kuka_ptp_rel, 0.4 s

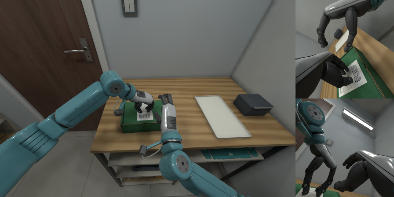R joints 24 18 -55 127 115 65 -95, 511 -62 163, 88 19 -43, 47 -30 83, 57, tips 15 11 125, 21 83 126, 4 83 125. L joints 69 19 -55 96 60 -72 -19, 550 -1 97, 20 2 -98, -24 97 -3, 19, tips 16 -29 125, 21 -64 126, 4 -62 125. Torso joints 219. Base. Head -2 42. Camera 189 -3 499, 74 -3 -67, -4 -100 0

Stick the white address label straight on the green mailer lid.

R: PTP_REL {A1 0.40, A2 13.14, A3 8.41, A4 6.18, A5 10.88, A6 -2.54, A7 3.02}
R: GRIP(96.0)
R: SET_thumb({thumb_x -0.1, thumb_y -16.7, thumb_z -1.8})
R: SET_index({index_x 0.1, index_y 15.5, index_z -1.7})
R: SET_middle({middle_x -0.1, middle_y 16.0, middle_z 0.2})
L: PTP_REL {A1 -2.08, A2 1.14, A3 -0.48, A4 4.48, A5 -0.13, A6 -0.92, A7 2.41}
L: GRIP(16.2)
L: SET_thumb({thumb_x -0.3, thumb_y -0.4, thumb_z -0.9})
L: SET_index({index_x 0.0, index_y 0.9, index_z -1.0})
